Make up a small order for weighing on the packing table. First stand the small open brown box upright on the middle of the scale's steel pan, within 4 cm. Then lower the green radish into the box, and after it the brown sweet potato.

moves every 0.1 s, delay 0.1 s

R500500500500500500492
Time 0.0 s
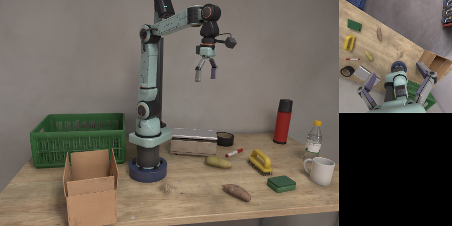C516 R529529441500600500441500419092e480493486

R493504495500501500500
R483509487500504500484
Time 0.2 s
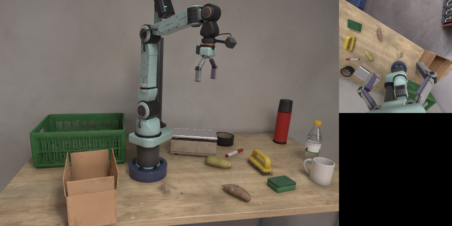C516 R529529441500600500441500419092e480493486

R472515481500506501500
R465518478500507501500
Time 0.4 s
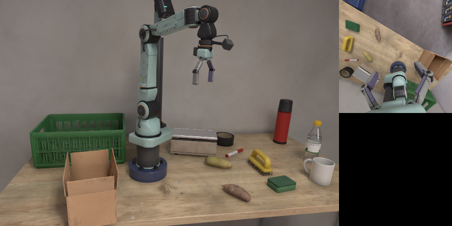C516 R525531438500600500439500421078e480493486

R461519478501508501492
R456521478501509501500
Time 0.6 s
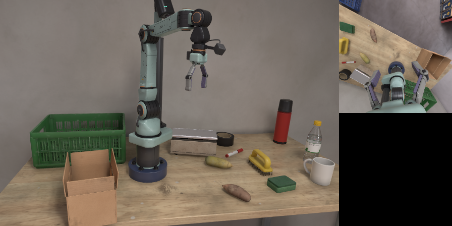C516 R519535433499600500436500423074e480493487

R451522480501510501500
R444525481500511501492
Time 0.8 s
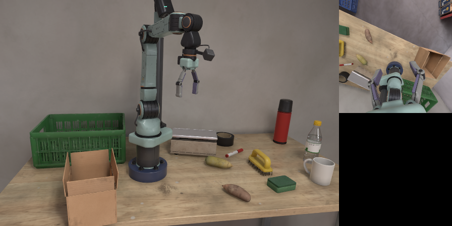C516 R512538429499600501432500427068e480493488

R438527482501512501500
R435530484501512501491
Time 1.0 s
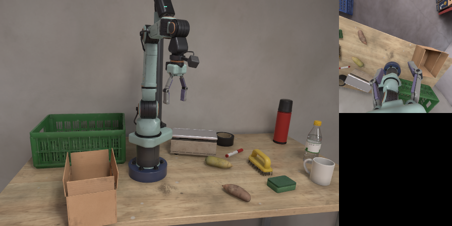C516 R502543425499600502427500432060e481493489

R433531486501512501500
R432531488501512501491
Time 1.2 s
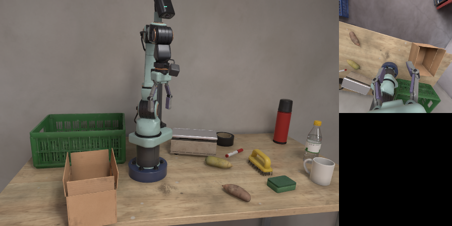C516 R490548422498600503422501437052e482493488

R431530490501512501500
R430530492501512501495
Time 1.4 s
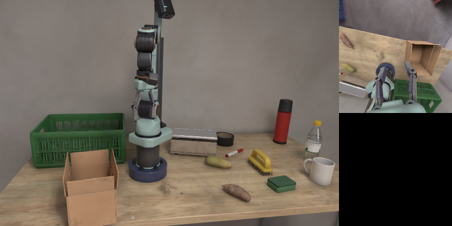C516 R478554419498600503418501443044e481493486

R430530494501512501500
R430530496502511501500
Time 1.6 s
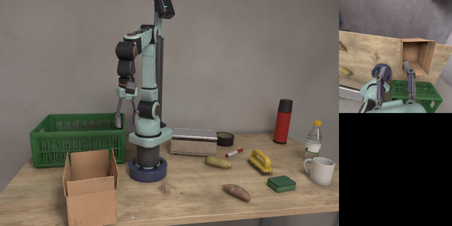C516 R466559418499600504414501449040e479494482

R430529499502510500500
R432529502501510500500
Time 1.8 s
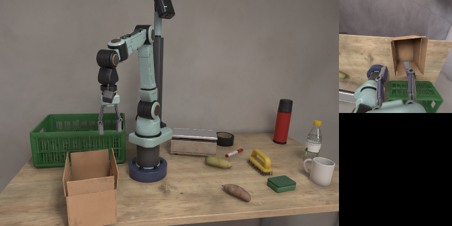C516 R454565416499600506411502455040e476494477

R436529505501509500500
R443529506501508500500
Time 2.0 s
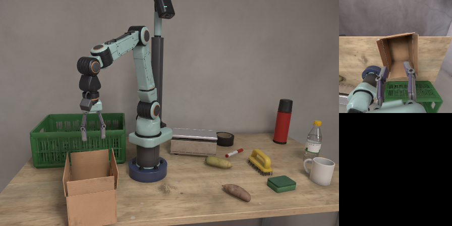C516 R442570416500600506408502460040e471496471

R452529505501506500500
R462528503500505501500
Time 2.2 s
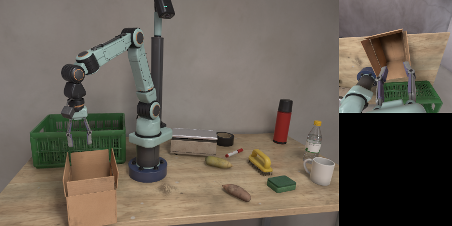C516 R431575417501600507406503465040e466498467

R472526499500503501500
R483520497
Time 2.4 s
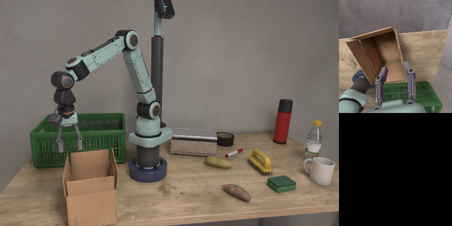C516 R425580417500600507405503467040e462500463

R492511498
hold
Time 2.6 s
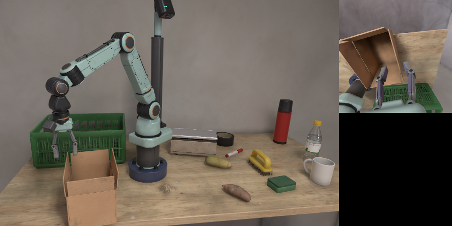C516 R422584417500600508405503468040e459502460

hold
hold
R500514500
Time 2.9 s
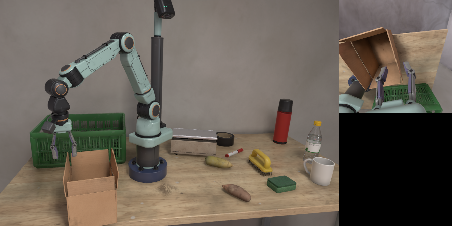C516 R422584417500600507405503468040e459502460

R500529500
R500543500
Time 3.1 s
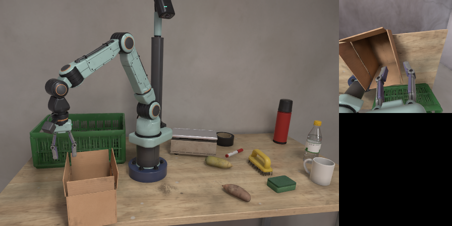C516 R422587417500600507405502468040e458503458

R500546500
R501544500
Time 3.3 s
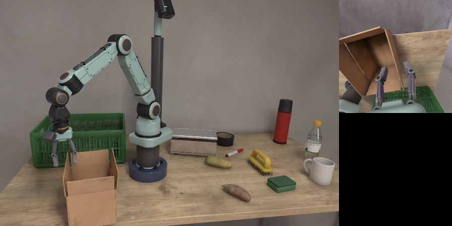C516 R422595417500600507405503468040e455506455

R501539500
R500531500
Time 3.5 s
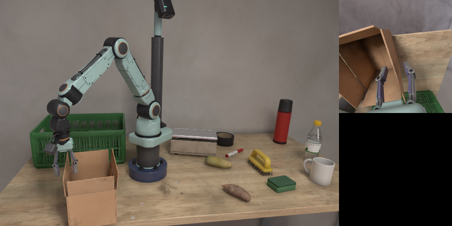C516 R422603417500600507405503468040e453508452

R500523500
R500513500
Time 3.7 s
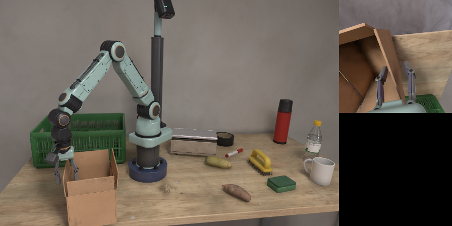C516 R422608417500600507405503468040e452511450

hold
hold
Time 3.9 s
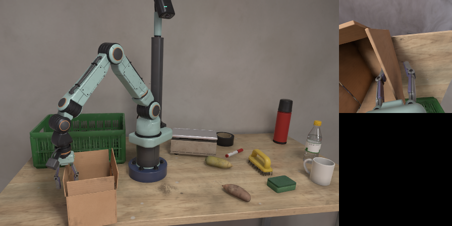C516 R422611417500600507405503468040e451511449

R500500500500500500460
hold
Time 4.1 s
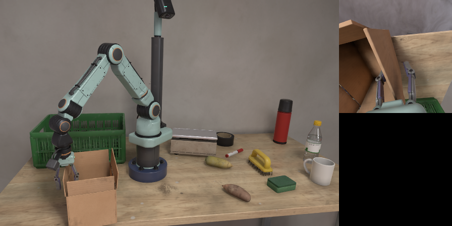C516 R422611417500600507405503468040e451511449

hold
hold
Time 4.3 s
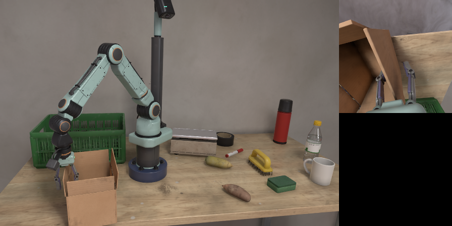C516 R422611417500600507405503468035e451511449

hold
hold
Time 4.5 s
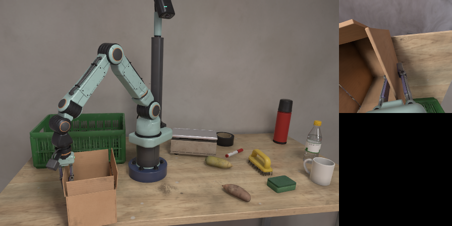C516 R422611417500600507405503468005e451511449

R499499500
R500491500
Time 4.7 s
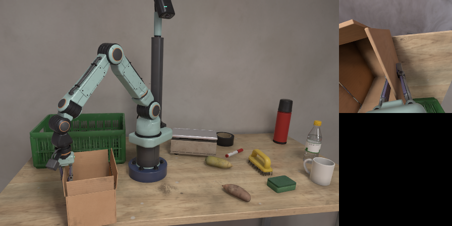C516 R422611417501600508405503468005e451511449

R500480500
R500469500
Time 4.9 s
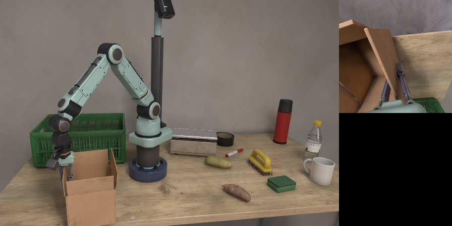C516 R422609417500600507405503468004e452510451

R500463500
R500464500
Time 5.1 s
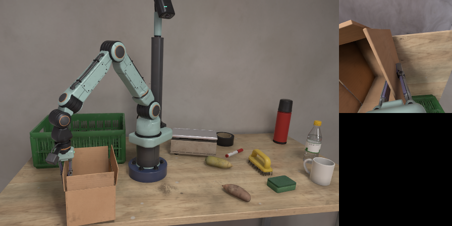C516 R422603417500600507405502468004e454507453

R500469500
R500481500
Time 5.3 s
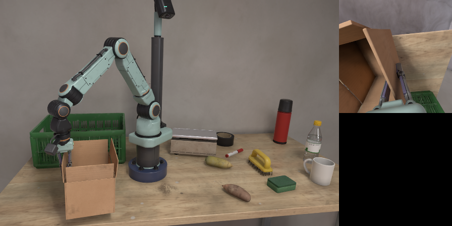C516 R422598417500600507405502468004e456506455

R500491500
hold
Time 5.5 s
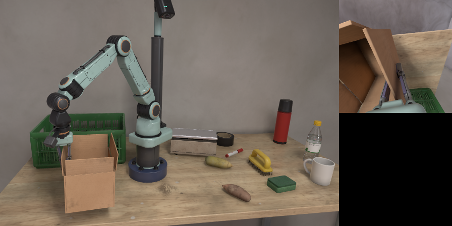C516 R422594417500600507405502468004e457504456

hold
hold
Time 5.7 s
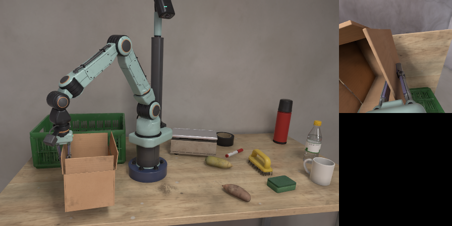C516 R422593417500600507405502468004e457504456

R512492503
R525485505500498499500
R544479501500496499500
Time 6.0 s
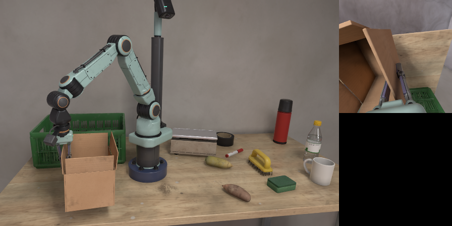C516 R424592417500600507405502468004e460502459

R556479493500493499500
R566480486500491500500
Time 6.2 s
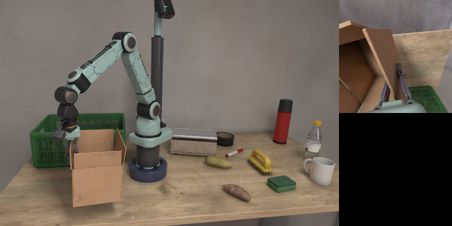C516 R429589418500600507406503466004e462501461

R571481484500490499500
R574483485500489499500
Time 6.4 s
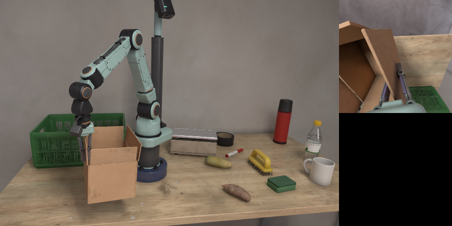C516 R441585416500600507408503461004e467499464

R575485488500489499500
R575486493500488499500
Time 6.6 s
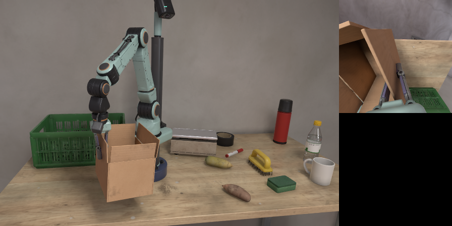C516 R458581413499600507411503454004e474497467

R576487498501488499500
R576488504501488499500
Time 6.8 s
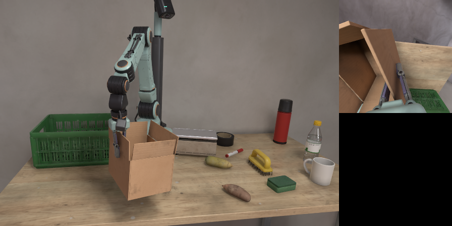C516 R468580413499600507414503449004e475496468

R576489509501488499500
R574490516500488499500
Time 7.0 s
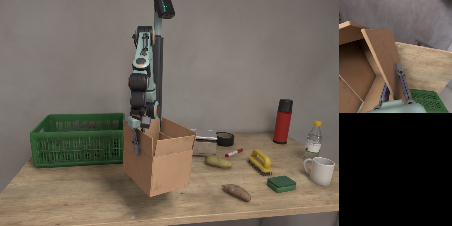C516 R482577414499600508418503443004e478496470

R573490522500488499500
R571491529500488499500
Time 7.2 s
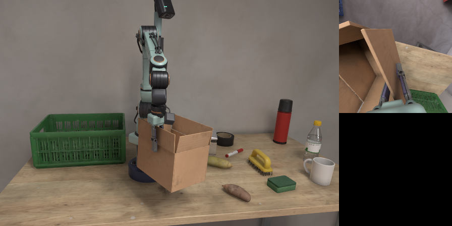C516 R498575418498600507424503435004e482495473

R569491535501488499500
R565492541501488499500
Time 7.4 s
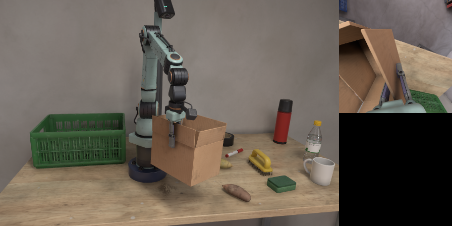C516 R511573424498600507429503430004e484495475

R561492546501488499500
R556493552501487499500
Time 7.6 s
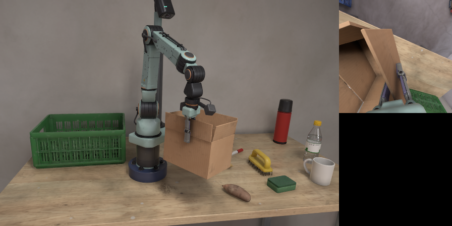C516 R522572432497600507434504425004e485494477

R552493557501487499500
R546494561501487499500
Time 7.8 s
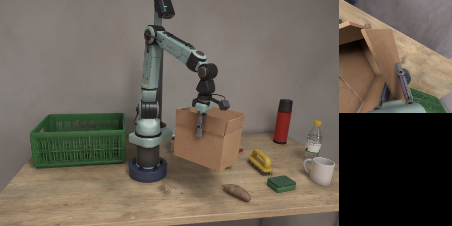C516 R531571442497600507441504420004e486494480

R541494565501487499500
R534495569501487499500
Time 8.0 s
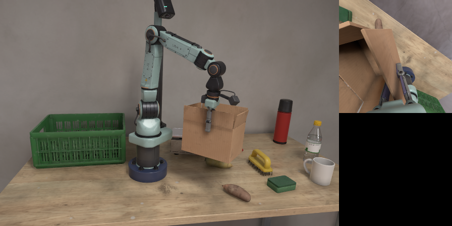C516 R537570450497600507446504416004e486494481

R528495572501487499500
R520496574501487499500
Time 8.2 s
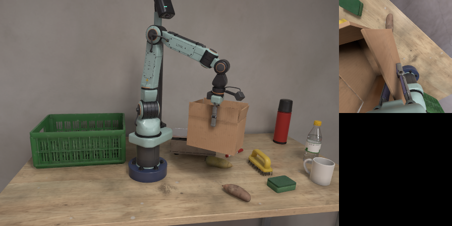C516 R543569462496600507453504412004e487494483

R513497575501487500500
R505500576501487500500
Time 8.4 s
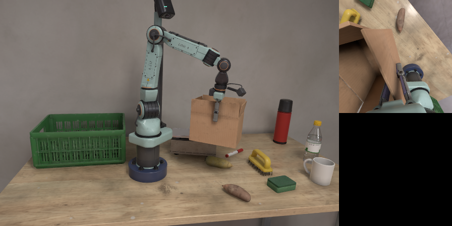C516 R547568476496600507460505409004e487494486

R499502576501487500500
R492505574501487499500
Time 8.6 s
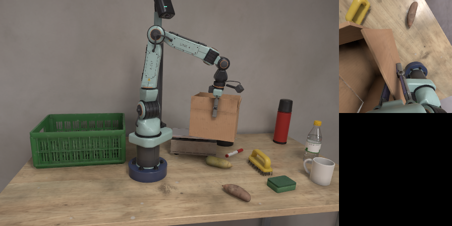C516 R547568493495600506469504405004e487494489

R487508569502488499500
R483513560502489500500
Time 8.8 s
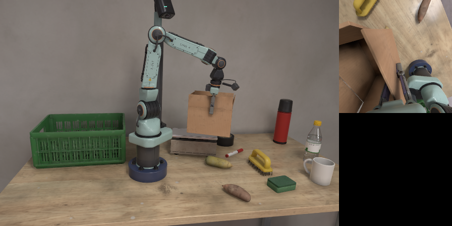C516 R545569506495600506477505403004e486494490

R482518550502491500500e511501491
R484522537501493500500e519502484
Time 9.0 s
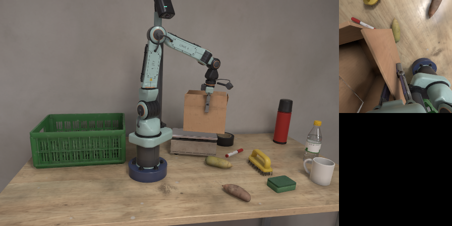C516 R543571514495600506482505402004e486494490

R488524525501496500500e523504482
R493522514
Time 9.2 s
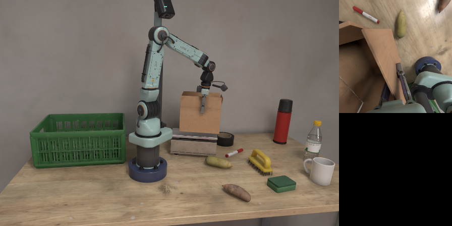C516 R538576523494600506487506401004e492494486

R497518506501499500500
R500511501
